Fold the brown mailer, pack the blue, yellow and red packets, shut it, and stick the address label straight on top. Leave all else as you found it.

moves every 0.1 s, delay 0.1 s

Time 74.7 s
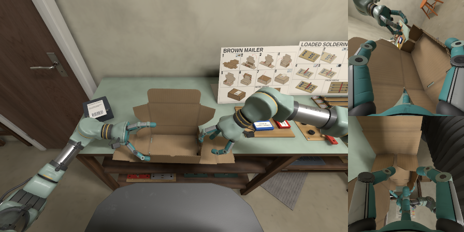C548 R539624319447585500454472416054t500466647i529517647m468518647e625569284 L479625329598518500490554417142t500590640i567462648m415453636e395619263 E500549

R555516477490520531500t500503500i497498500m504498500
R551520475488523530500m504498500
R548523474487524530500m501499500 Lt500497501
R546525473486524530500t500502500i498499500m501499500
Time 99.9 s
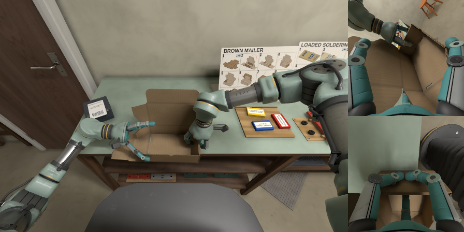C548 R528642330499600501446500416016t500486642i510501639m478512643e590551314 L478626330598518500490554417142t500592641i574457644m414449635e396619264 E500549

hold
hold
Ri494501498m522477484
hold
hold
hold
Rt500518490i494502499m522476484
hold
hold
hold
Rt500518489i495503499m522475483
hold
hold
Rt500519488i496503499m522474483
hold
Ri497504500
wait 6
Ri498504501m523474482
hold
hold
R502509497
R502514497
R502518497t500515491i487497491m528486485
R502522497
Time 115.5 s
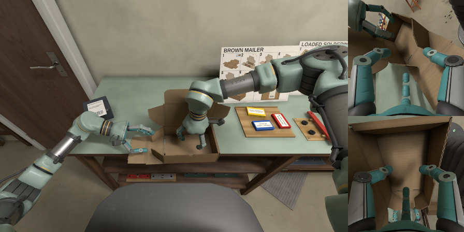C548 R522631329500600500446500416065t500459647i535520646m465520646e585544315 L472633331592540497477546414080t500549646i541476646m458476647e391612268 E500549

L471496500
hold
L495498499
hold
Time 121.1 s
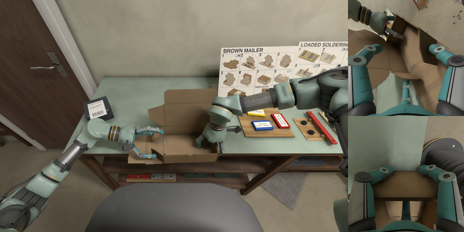C548 R543647331503600501452502412064t500460647i535520646m467520646e599552310 L483633329593536503484547413108t500561647i553469647m446469647e396618265 E500549

Rm484504503 L503501500500500503500t500500499i499501499m497498499
L504501500500500503500t500498500i496502500
L506501501t500496500
Rm483504502 L509501501t500495500i495503500
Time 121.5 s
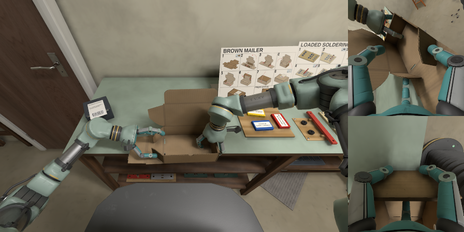C548 R543647331503600501452502412064t500460647i535520646m467520646e599552310 L484634329592539503483546413103t500560646i549472646m446469647e396618266 E500549

L512501500500500501500t500499500i498501500m503502500
L516501500t500496500i493504500m510506501
Rm482504503 L519500500
L523499500t500494500i493504499m509504500
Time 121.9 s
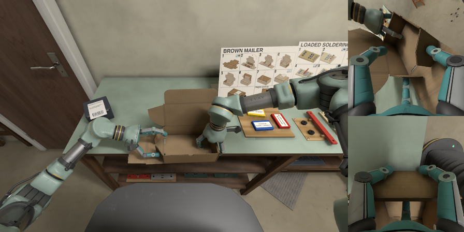C548 R544647330503600501452502412064t500460647i535520646m466520646e599552310 L487635329591540503482546413096t500556646i545474647m448470646e397619268 E500549

Ri500500501m482505503 L527498500t500494500i496502500m508504500
L530497500t500496500i499501500m506502500
Rm481505503 L530496500t500500501i504498500m502500500
Ri500500499 L526497500t500507500i510494500m495496500
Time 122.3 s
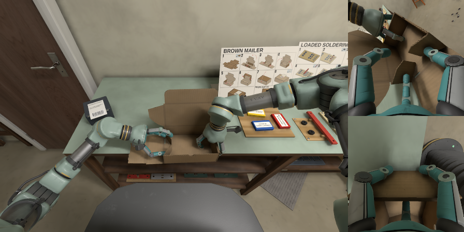C548 R544647330503600501452502412064t500460647i535520647m466520646e599552310 L494635330591541503482546413081t500550646i539478646m455476647e402620270 E500549

Rm480505503 L522498500t500508500i511494500m494495500
L512498500t500505500i506496500m496496500
L497498500m498497500
Rm480506502 L484498500t500496500i495503500m504501500
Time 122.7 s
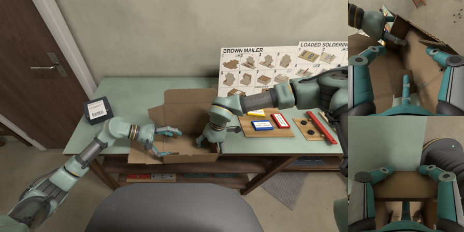C548 R543647330503600501452502412064t500460647i535520646m466520646e599552310 L501634330591541503482546413096t500556647i549472646m451473647e406622272 E500549

L474499499t500491500i489506500m511505500
L468498499t500485499i482511498m518510498
L463498498t500481497i477513495m523513495
L459496498t500485497i483510496
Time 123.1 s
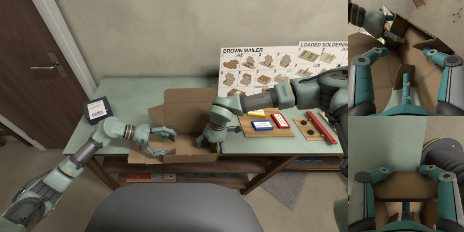C548 R543647330503600501452502412064t500460647i535520646m465520646e599552310 L495634330591541503482546413075t500547647i539477646m461478646e402620270 E500549

Rm480506502 L457496498t500495499i496503499m505502499
L464496499t500512503i516491504m484490504
L476497499t500514503
hold
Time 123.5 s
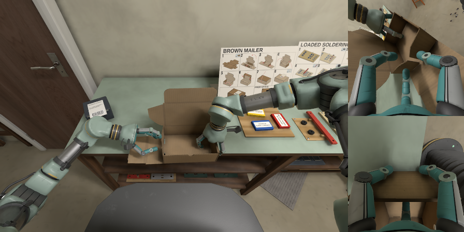C548 R544647330503600501452502412064t500460647i535520646m465520646e599552310 L482633329591541503482546413052t500537645i528484644m472484644e394617267 E500549

Lt500504500
hold
Rm479506503
R500499500500500500500
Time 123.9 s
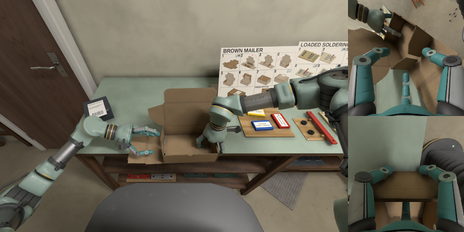C548 R544647330503600501452502412064t500460647i535520646m465520646e599552310 L479633329591540503482546413079t500548647i541477647m459476647e392616266 E500549

hold
hold
Rm488504500
Rm492503499
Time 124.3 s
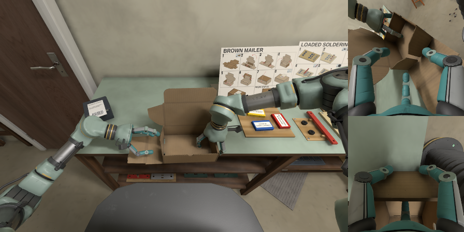C548 R544647330501600500452501412071t500460647i535520646m455523649e600552309 L479633329591540503482546413079t500548647i541477647m459476647e392615265 E500549

Rm495502499
Rm498501499
Rm501500500 L500499498499501500500
Rm504500500
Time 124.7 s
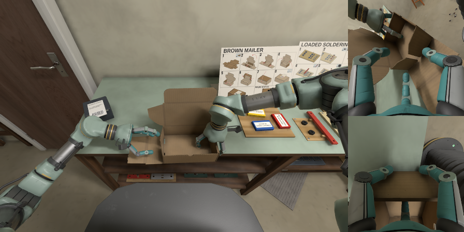C548 R544647330502600501452501412073t500460647i535520646m453523648e600552309 L479633329591540503482546413079t500548647i541477647m459476647e392615265 E500549

Rm506499500 L500499498
Rm508499500
Rm509498499
Rm510497499
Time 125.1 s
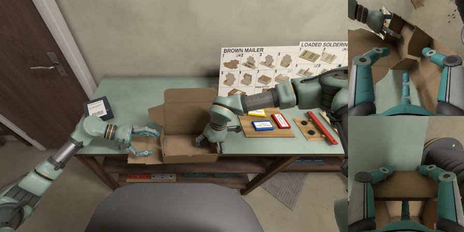C548 R544647330502600501452502412071t500460647i535520646m456523648e600552309 L479633328591540502482545413079t500548647i541477647m459476647e392615265 E500549

Rm510497499
R501500498m508497499
Rm506498499
L500499499501500500500t500497500i498501500m502501500
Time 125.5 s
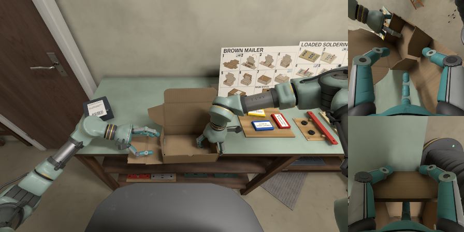C548 R544647330503600500452502412064t500460647i535520646m466520646e599552309 L479633328591540502482545413079t500548647i541477647m459476647e392615265 E500549

Rm502499500 L494500492509502501500t500499500
R500500499 L485501484519504502500t500498500
R500500499500500499500m500500501 L478503476528506502500t500498500i498501500m502501500
R500501499m499500501 L474504473532507503500
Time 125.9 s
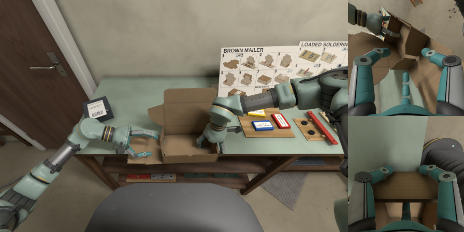C548 R544647330503600500452502412063t500460647i535520646m468520646e599552309 L477633326591541504479554419076t500546647i539477647m460477647e390615263 E500549

L474505473534508503500t500495500i495502500m505503500
R501502499m498500501 L474505474534508503500t500495500i495502500
R501503500500500499500m497501501 L474505475534508503500t500495500i495503500m505503500
Rm496501501 L473505475534508503500t500498499i498501499m502501499
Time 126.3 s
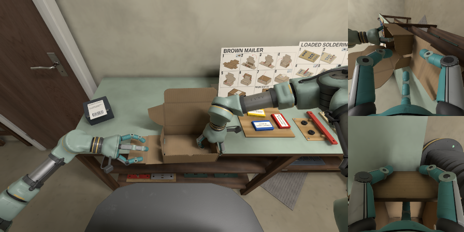C548 R544647330503600500452502412062t500460647i535520646m469519646e599552309 L468635318591541512472579446066t500541647i535479647m464479647e383613251 E500549

Rm495501501 L473505476535508503500t500498499i498501499m502501499
R501504499m494501502 L473505477535508503500t500495500i496503500m505503500
R501504499500500498500m493501502 L473505479535507503500m504502500
L473505479535507503500t500494500i496502500m504502500e496497462
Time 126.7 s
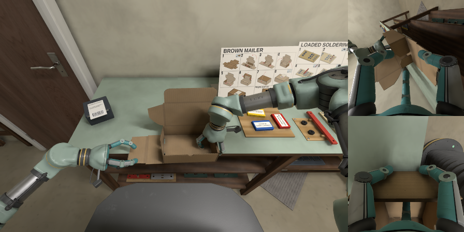C548 R544647331503600501452502412062t500460647i535520646m469520645e599552310 L459637312591537519466592481057t500537646i532482646m468482646e377610238 E500549

R501505499m492502502 L474506480535507503500t500495500i496502500m504502500e500500464
Rm491502503 L475507481535508503500t500495500i496502500m504502500e503502467
R502506500m490502503 L480514483532507503500t500496500i496503500m504502500
R502506500500500498500m489502503 L485522486527506502500t500495500i496503500m504503500
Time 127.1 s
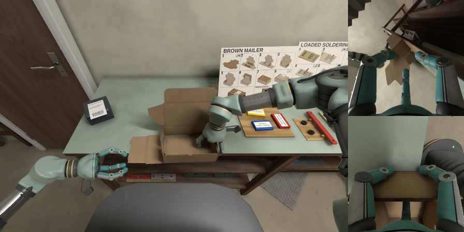C548 R543647331504600501453502412062t500460647i535520646m469519645e598552310 L451639306592531525464591519046t500530646i527484647m473484646e376609226 E500549

Rm488503503 L493535488519504502500t500495500i496503500m504503500
Rm487503503 L499546490t500495500i496502500m504503500
Rm486503503 L506555493i496502500m504502500
Rm485503503 L510559496t500499500i498501500m501501500
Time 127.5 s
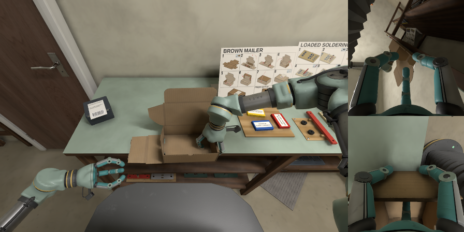C548 R544647331504600501453502412062t500460647i535520646m469519645e598552311 L448650303592528527463585538035t500524646i523487647m477487646e380613221 E500549

L516550504t500499500m501500500
Rm484503504 L521535514i499501500m501501500
Rm483504504 L525520524
L526510529i498501500
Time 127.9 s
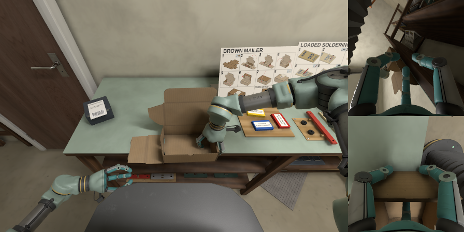C548 R544647331504600501453502412062t500460647i535520646m468520645e598552311 L453665304592527527464585539032t500523646i521488647m479488646e388621224 E500549

Rm482504504 L520505524i499500500m501500500
Rm481504503
L505500506
Rm480504503 L502499502
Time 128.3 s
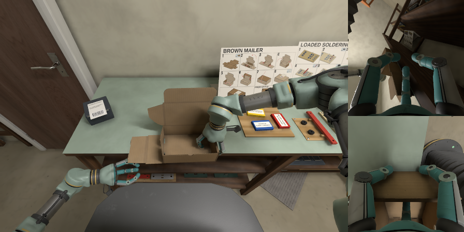C548 R544647331504600501453502412063t500460647i535520646m468520646e598552310 L459667311592528527463584539030t500523646i520489646m480488646e392625231 E500549

hold
Rm479504503
Rm478504503 L501498500
L502487500
Rm477505503 L504473500e494495496
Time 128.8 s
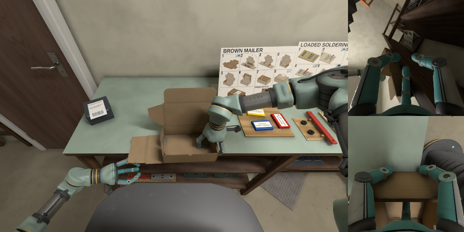C548 R544647331504600501453502412063t500460647i535520646m468520646e598552310 L459667312592528527463584539030t500523646i520489647m480488646e393625232 E500549

L506461500
Rm476505502 L507455500
L508453500501501500500
Rm476505502 L509452501501502501500t500501500i501500500m499500500
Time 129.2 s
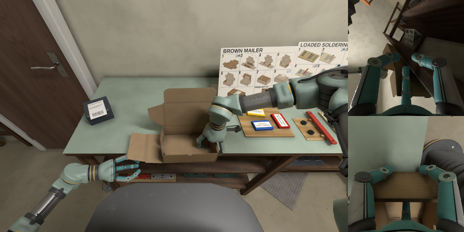C548 R544647331504600501453502412063t500460647i535520646m467520646e598552310 L461656312592528527463584539030t500523646i520489647m480489646e390623230 E500549

Rm475505502 L511452501502504502500
L513452502503505503500
L515454503504507504500m499498501
L516455505505508505500t500501500i501499500m497497501
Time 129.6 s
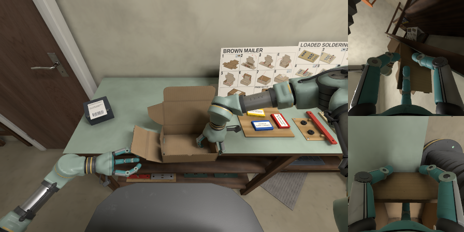C548 R544647331504600500453502412064t500460647i535520646m465520646e598552310 L464642312592530524463583542030t500524646i520489647m480490646e385618232 E500549

L517461510508511509500e492489538
Rm476506502 L518468516511515513500m497497501
L520475522513517516500m498497501
L522479525515519518500m498497501
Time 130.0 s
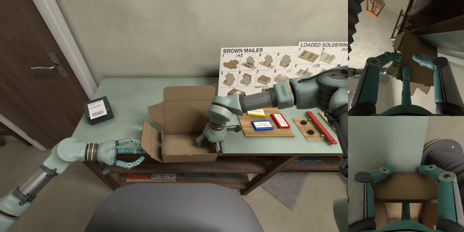C548 R544647331503600501453502412064t500460647i535520646m465520646e598552310 L470630315592537515461574554033t500525646i521488647m479488646e382614243 E500549

L524483528516519518500
L527485529516519518500
L530489527516517519500
L531493524514515520500
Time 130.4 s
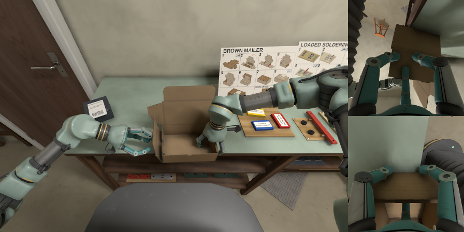C548 R544647331503600500453502412065t500460647i535520646m465520646e598552310 L477625323585552505462556574034t500525646i521488647m479487647e384609264 E500549

L529501518512512520500m498499500
L525507513508509520500m498500500
L517514508505505512500
Rm477506501 L509517504503502502500
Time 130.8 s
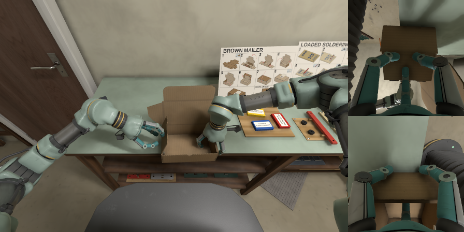C548 R544647331503600500453502412065t500460647i535520646m465520647e598552310 L486626329573569502462538585034t500525646i521488647m479486646e392604281 E500549

L502520501502501491500m497501501
L498522500501500483500m498501501
L497523500501499482500m500502501
Rm477506502 L497524500500499484500m502503500
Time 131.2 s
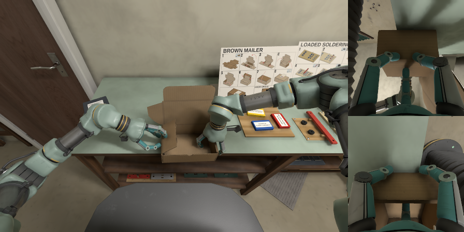C548 R544647331503600501453502412065t500460647i535520646m464520646e598552310 L487631329578562502467539586037t500525646i521488646m474485647e393607280 E500549

L498525500500499489500m505504499
Rm477507502 L499525500m507505498
L499521499m510506497
Rm478507502 Lm510506497
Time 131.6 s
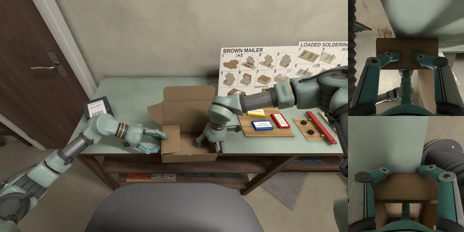C548 R544647331503600501453502412065t500460647i535520646m464520646e598552310 L487637330585552502472542586040t500525646i521489646m469483649e394613273 E500549

L500509499t500499500i500499501m510505497
Lm509505497
hold
hold
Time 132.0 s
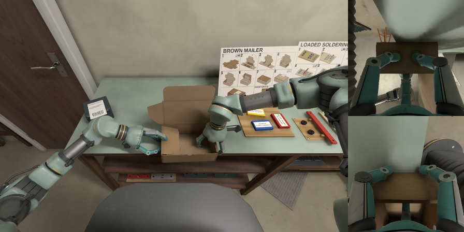C548 R544647331503600501453502412065t500460647i535520646m464520646e598552310 L486639330585552502472543586041t500524646i520488646m467481649e395614272 E500549

hold
L501498500500499502500
Rm478507502 L501493500t500503500i503498501m510505498
L501488501500500503500t500505500i505497501m508504498
L501485501499500503500t500506500i505495500m505503498
